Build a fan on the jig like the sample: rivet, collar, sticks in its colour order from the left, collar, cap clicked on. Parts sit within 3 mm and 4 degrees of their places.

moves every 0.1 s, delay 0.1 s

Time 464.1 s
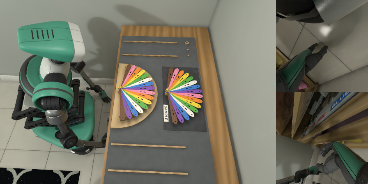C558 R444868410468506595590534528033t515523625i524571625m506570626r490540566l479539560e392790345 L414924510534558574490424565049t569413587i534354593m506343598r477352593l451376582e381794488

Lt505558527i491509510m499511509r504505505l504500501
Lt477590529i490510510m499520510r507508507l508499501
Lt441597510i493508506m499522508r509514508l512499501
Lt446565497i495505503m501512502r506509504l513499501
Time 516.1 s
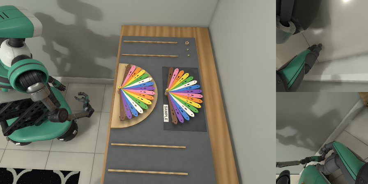C558 R369863462410506542542534584033t515523625i524571625m506570626r490540566l479539560e370788382 L289924540503558581464425555029t555396574i527357597m504347602r482355597l460378585e278794504

L501501493499501498500
L501501496499500499500
hold
hold
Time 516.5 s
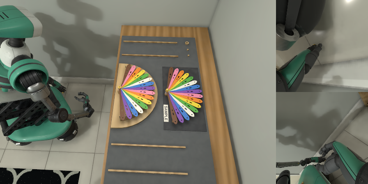C558 R369863462410506542542534584033t515523625i524571625m506570626r490540566l479539560e370788382 L289925538505559581462426556029t555396574i527357597m504347602r482355597l460378585e279794504

hold
L500497499
L500494499e473497493
L500491499e469496488
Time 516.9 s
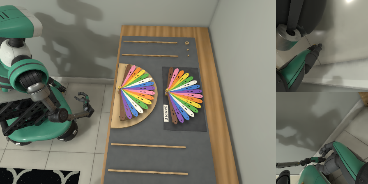C558 R369863462410506542542534584033t515523625i524571625m506570626r490540566l479539560e370788382 L289924538505559581462426556029t555396574i527357597m504347602r482355597l460378585e273793502

L501489501e473496483
L500489502e480496480
L499490504
L499494501
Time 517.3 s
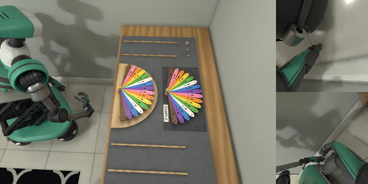C558 R369863462410506542542534584033t515523625i524571625m506570626r490540566l479539560e370788382 L289920539505559580462427556029t555396574i527357597m504347602r482355597l460378585e265792495

hold
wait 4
Lt502501501i501499499
Lt507505503i504498498m501499499r499500499
Lt509509507i506498497m501497497r497498498l497499499
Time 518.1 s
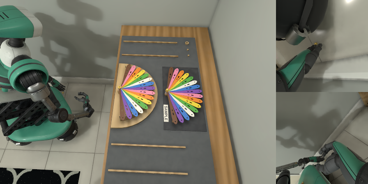C558 R369863462410506542542534584033t515523625i524571625m506570626r490540566l479539560e370788382 L289919539505559581462426556031t558398575i528356596m504346601r482355597l460378585e265792494

Lt507510510i506498497m501497496r496497497l494499498
Lt505509508m501498497r496498497l492499497
Lt504506505
Lt504504502
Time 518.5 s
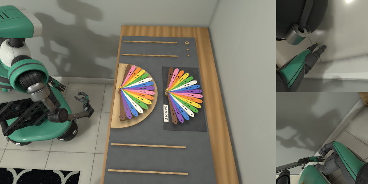C558 R369863462410506542542534584033t515523625i524571625m506570626r490540566l479539560e370788382 L289919539505559581462426556045t566409585i534354593m506343597r478354597l452376582e265792494

Lt502502501
Lt501502501i500503503m500505507r500500499l500502503
Li500504506r500502502l500504505
Li499505506
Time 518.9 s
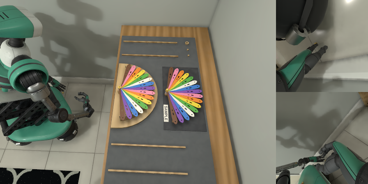C558 R369863462410506542542534584033t515523625i524571625m506570626r490540566l479539560e370788382 L289919539505559581462426556045t568411586i534356596m506347602r478357600l451378585e265792494

Lt501501500m500502502
Li500500501m500500499r499495494l500499499
Lt499499500i500502502m500501501r500496495l501500500
Lt497498499i500503503m500504504r500497497l501501501
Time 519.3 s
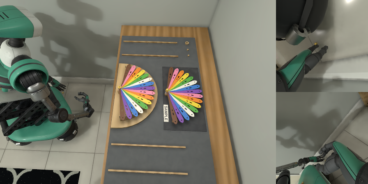C558 R369863462410506542542534584033t515523625i524571625m506570626r490540566l479539560e370788382 L289919539505559581462426556043t569412587i534359599m506348604r478357600l452379586e265792494

Li499504504m500506506r500500499
Li499503503l500502502
Lt503502501i500497497m500497497l499500500
Lm500495495r500498498
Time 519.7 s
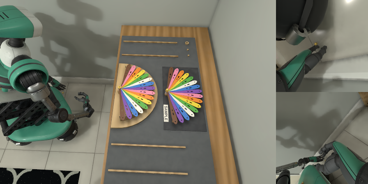C558 R369863462410506542542534584033t515523625i524571625m506570626r490540566l479539560e370788382 L289919539505559581462426556038t567411586i533362603m506353609r478360603l452381588e265792494

Li500504503m500504504r500497496l501502502
Li500505505r500502502l501503503
Li500505505r501507506l501503503
Li500501501m499500500r500497497l500500501
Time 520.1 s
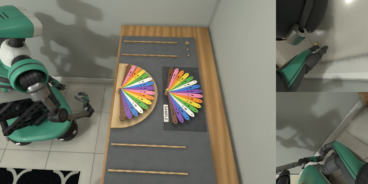C558 R369863462410506542542534584033t515523625i524571625m506570626r490540566l479539560e370788382 L289919539505559581462426556036t569412587i533365605m506356612r478363607l453383590e265792494

Li500501501m500501501r499494494l500501501
Lt499500500i499502501m500502502r499495495l500502501
Lt499499500i499503503m500504503r500501501l501503502
Lt498499499i499504503l501502502
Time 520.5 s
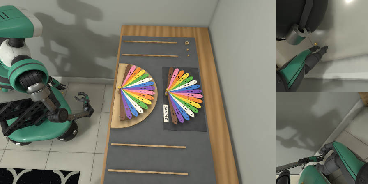C558 R369863462410506542542534584033t515523625i524571625m506570626r490540566l479539560e370788382 L289919539505559581462426556034t568412587i532367607m505358614r478359603l453386592e265792494

Lt498498499i500504503m500503502r500502501l501504503
Lt499499499i500503502m500504503l501503503
Lt502502500i501497497m500497497r501504503l500499500
Lt502502501l499498499
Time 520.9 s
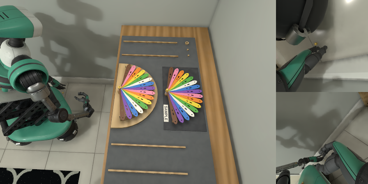C558 R369863462410506542542534584033t515523625i524571625m506570626r490540566l479539560e370788382 L289919539505559581462426556030t567411586i532370609m505362616r478362605l454388595e265792494

hold
Lm500498499
hold
Li499505504m500506505r500504503
Li498509507r500506505l501502501
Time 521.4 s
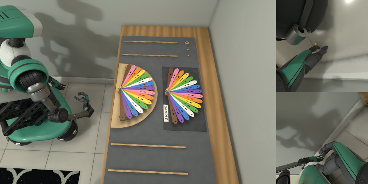C558 R369863462410506542542534584033t515523625i524571625m506570626r490540566l479539560e370788382 L289919539505559581462426556035t569412587i533367606m505357612r479365607l453387594e265792494

Li498509507m500507505r501508505
Li499506504m500508505r501509506l501503502
Ll502507504
Li501500500m500501500r500502501l500501501
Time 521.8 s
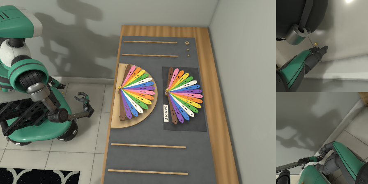C558 R369863462410506542542534584033t515523625i524571625m506570626r490540566l479539560e370788382 L289919539505559581462426556025t569412587i531377614m505367620r480375614l454390596e265792494

Lt498499499i500502501m500502501r500502501l500502502
Lt500500499i500501500m500501500r500501500l501503502
Lt501500500i499500500m500501501r500500501
Li500499500r500499500
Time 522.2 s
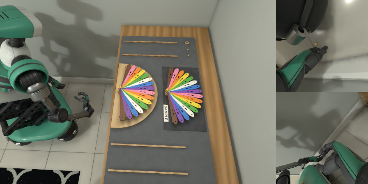C558 R369863462410506542542534584033t515523625i524571625m506570626r490540566l479539560e370788382 L289919539505559581462426556022t568412586i531379614m505370621r480378615l456394599e265792494

Li500499500
Lt499500500i499506503m500507503r501505502l501505503
Li499510504m500511505r501510504l502509504
Li499510504m500512505r501511504l502509504
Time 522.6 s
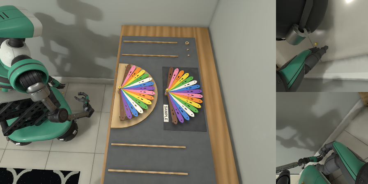C558 R369863462410506542542534584033t515523625i524571625m506570626r490540566l479539560e370788382 L289919539505559581462426556020t569412587i530381616m505373623r480380617l457399601e265792494

Li499511504m500513505r501512504l502509503
Li498512504m500512504r502513504l502509503
Li498511503m500512503r502513504l502509502
Li498511502m500512502r502513503l502509501
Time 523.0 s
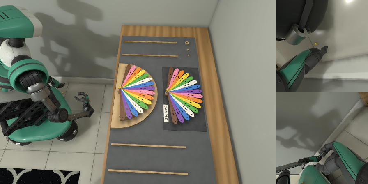C558 R369863462410506542542534584033t515523625i524571625m506570626r490540566l479539560e370788382 L289919539505559581462426556004t569412587i528396621m505389629r482396622l460411606e265792494

Li499511501m500512501r501512501l503509501
Li499511501m500512501r501511500l503510501
Li499511500m500512500r501511500l503510500
Li498511500m500513500r501512500l502509499
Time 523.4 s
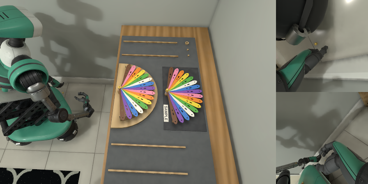C558 R369863462410506542542534584033t515523625i524571625m506570626r490540566l479539560e370788382 L289919539505559581462426556000t569412587i527410623m505405630r484411624l463423607e265792494

Li498511499m500512499r501512499l502509499
Li499511499m500512498r501511498l502510499
Li499511498m500512498r502511498l503509498
Li499510497m500512497r502511497l503508498
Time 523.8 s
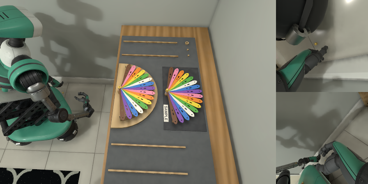C558 R369863462410506542542534584033t515523625i524571625m506570626r490540566l479539560e370788382 L289919539505559581462426556000t569412587i525424622m505421629r485426623l465436606e265792494

Li499510497m500512497r501511497l503508497
Li499510496m500511496r501510496l502508497
Li500501500m500501500r500501500l500501500
Lt499499500i499501500m500501500r500501500l500501500
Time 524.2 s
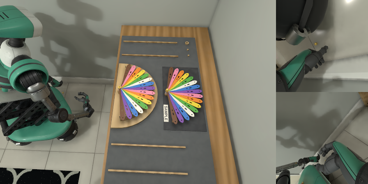C558 R369863462410506542542534584033t515523625i524571625m506570626r490540566l479539560e370788382 L289919539505559581462426556000t569412587i523437618m505436625r487440619l470446602e265792494

Lt497497499i499503499m500503499r500503499l500502499
Lt496497499m500505498
Lt497498499
Lt498499499i500502499m500502499r500502499
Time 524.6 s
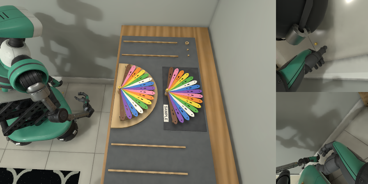C558 R369863462410506542542534584033t515523625i524571625m506570626r490540566l479539560e370788382 L289919539505559581462426556000t564409585i523440616m505439624r487443618l470447601e265792494

Lt497498499l500501500
Lt496498499
Lt497498499
hold
Ll500499500
Lt502501500r500499500
Lt503502501
Lt503502501m500499500
Lt503502501
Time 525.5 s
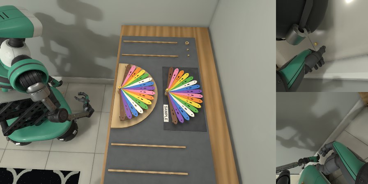C558 R369863462410506542542534584033t515523625i524571625m506570626r490540566l479539560e370788382 L289919539505559581462426556000t564409585i523441616m505439623r487443617l470447602e265792494

hold
Lt502501501i500499500
hold
Lt501501500
hold
Lt501501500
hold
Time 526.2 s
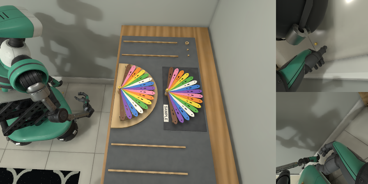C558 R369863462410506542542534584033t515523625i524571625m506570626r490540566l479539560e370788382 L289919539505559581462426556000t567411586i523440616m505438623r487443617l470447602e265792494

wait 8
Lt500500499
Lt501500499i502485505m500484505r499484505l497488504
Lt502500500i507446502m500440502r494443502l488456501
Lt501501501i510425484m500417483r491421484l483438487
Lt501501501i509436471m500428469r492432471l486447476
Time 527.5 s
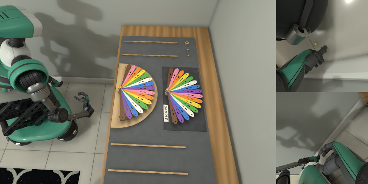C558 R369863462410506542542534584033t515523625i524571625m506570626r490540566l479539560e370788382 L289919539505559581462426556000t569411586i527404623m505398630r483404624l462417607e265792494

Lt500501501
Li502488487m500487485r498488486
Ll499496495
hold
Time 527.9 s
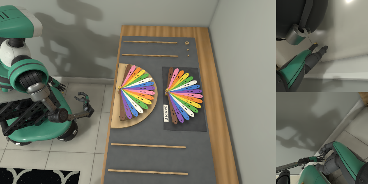C558 R369863462410506542542534584033t515523625i524571625m506570626r490540566l479539560e370788382 L289919539505559581462426556047t569412587i534355594m505345601r477353595l452379586e265792494

hold
hold
L500500500
L501501499
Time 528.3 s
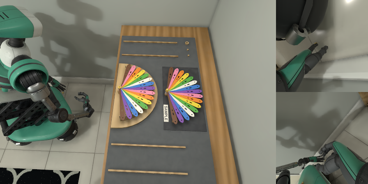C558 R369863462410506542542534584033t515523625i524571625m506570626r490540566l479539560e370788382 L289919539505559581462426556047t569412587i534354593m505346601r477352593l451376582e265792494

hold
L501501499
L500501499
L500501498500500499500
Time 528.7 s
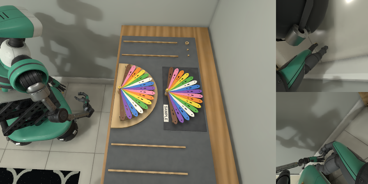C558 R369863462410506542542534584033t515523625i524571625m506570626r490540566l479539560e370788382 L289920538505559581462426556047t569412587i534354593m505346601r477352593l451376582e265792495

L500501498
L501501499
hold
L501501498
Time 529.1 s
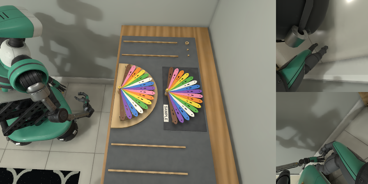C558 R369863462410506542542534584033t515523625i524571625m506570626r490540566l479539560e370788382 L290920538506559581462427556047t569412587i534354593m505346601r477352593l451376582e265792497

L500502498500500499500
L500502498
L500501499
L501501498
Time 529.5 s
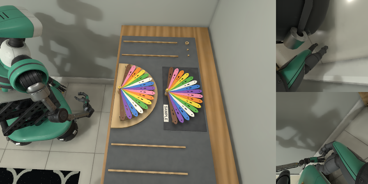C558 R369863462410506542542534584033t515523625i524571625m506570626r490540566l479539560e370788382 L290921537506559581461427556047t569412587i534354593m505346601r477352593l451376582e266792499

hold
L501501499
hold
hold
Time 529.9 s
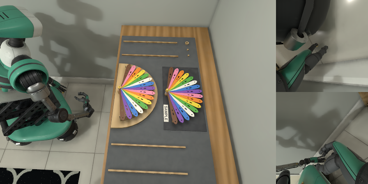C558 R369863462410506542542534584033t515523625i524571625m506570626r490540566l479539560e370788382 L290921536506559581461427556047t569412587i534354593m505346601r477352593l451376582e267792499

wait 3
L500501499
L500502499
L500504499
L500505499
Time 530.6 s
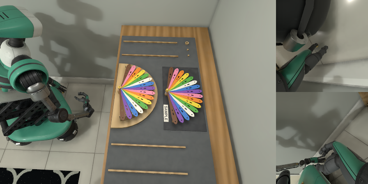C558 R369863462410506542542534584033t515523625i524571625m506570626r490540566l479539560e370788382 L290922536506559581461427556047t569412587i534354593m505346601r477352593l451376582e269793501

L500506499
L500506500
L500504500
L500502501e526502501
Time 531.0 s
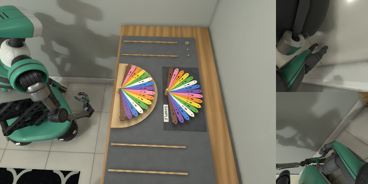C558 R369863462410506542542534584033t515523625i524571625m506570626r490540566l479539560e370788382 L290925536506559581461427556047t569412587i534354593m505346601r477352593l451376582e277794503

L500501501500500500500e520501500
hold
hold
hold
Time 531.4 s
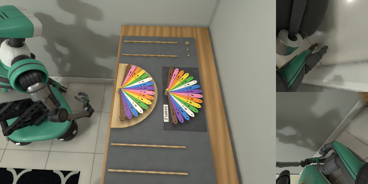C558 R369863462410506542542534584033t515523625i524571625m506570626r490540566l479539560e370788382 L290925536506559581461427556047t569412587i534354593m505346601r477352593l451376582e282794503

hold
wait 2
L499499500
hold
hold
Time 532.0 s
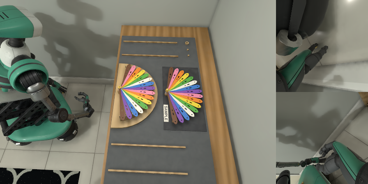C558 R369863462410506542542534584033t515523625i524571625m506570626r490540566l479539560e370788382 L290925536506559581461427556047t569412587i534354593m505346601r477352593l451376582e280794503

L499500500
hold
hold
hold
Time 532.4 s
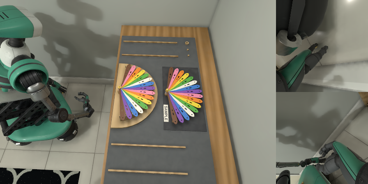C558 R369863462410506542542534584033t515523625i524571625m506570626r490540566l479539560e370788382 L290925536506559581461427556047t569412587i534354593m505346601r477352593l451376582e281794503

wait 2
Lt500499499m500498497r500500501e507500500
Lt498495496i498500501m500498498r501500501
Lt496491492i495501503r502501502l501500500
Lt489487490i493502504m499498497r504502503l504499500
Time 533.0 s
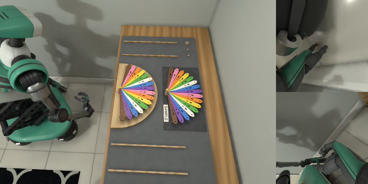C558 R369863462410506542542534584033t515523625i524571625m506570626r490540566l479539560e370788382 L289925536506559581461427556043t567408583i532354594m505345600r478352594l451376583e282794503

Lt490490493m499500500r504502503l507500501
Lt492494496i497502502r503502502l508501502
Lt495497499i498503503l505501502
Li498500499m501501501
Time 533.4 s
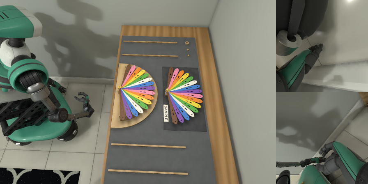C558 R369863462410506542542534584033t515523625i524571625m506570626r490540566l479539560e370788382 L289925536506559581461427556030t557397576i527359600m504344600r482355597l460377584e282794503

Li499497496
hold
Lt500499499m501501501
Li500496494m501502502
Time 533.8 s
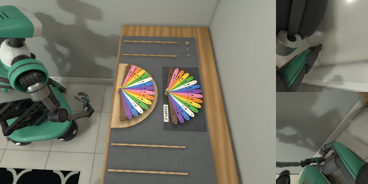C558 R369863462410506542542534584033t515523625i524571625m506570626r490540566l479539560e370788382 L290925536506559581461427556029t555397575i526360601m504345600r482355597l460377585e282794503

Lt501500500i500504504
Lt503506506i498543519m500526520r501509509l500502502
Lt501517515i495586502m501581521r503550525l502520515
Lt491526521i494588459m501608482r507595504l511565514
